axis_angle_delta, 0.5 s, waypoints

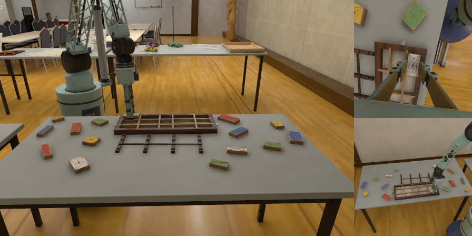R 553 22 58, 7 -1 -100, -72 69 -6, 43. Base. Camera 1622 -699 585, -65 65 -41, 71 71 0

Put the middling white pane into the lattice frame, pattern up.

position: 0.3 0.0 -1.1; rotation: 0.13 0.99 -0.01 3.5; gripper: 3.3
base: 0.0 0.0 0.0
